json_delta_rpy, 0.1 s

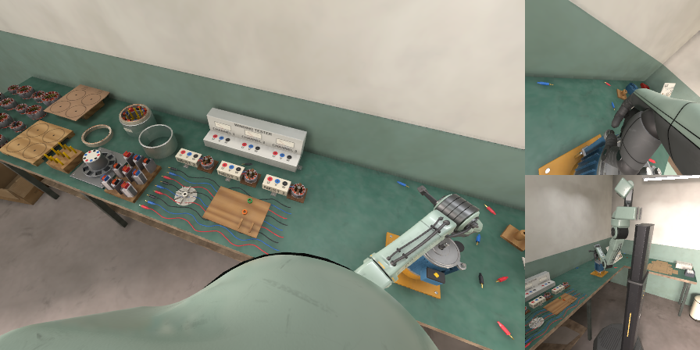R 587 -435 182, 2 -3 -100, 54 -84 4, 5, tips 23 39 128, 24 74 130, 8 52 90, -13 49 80. Base. Head 19 54. Camera 98 24 923, 55 19 -81, 33 -94 0

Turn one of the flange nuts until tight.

{"arm": {"position": {"x": 0.2, "y": 0.0, "z": -1.0}, "rotation": {"roll": 0.0, "pitch": 0.2, "yaw": 0.1}}}
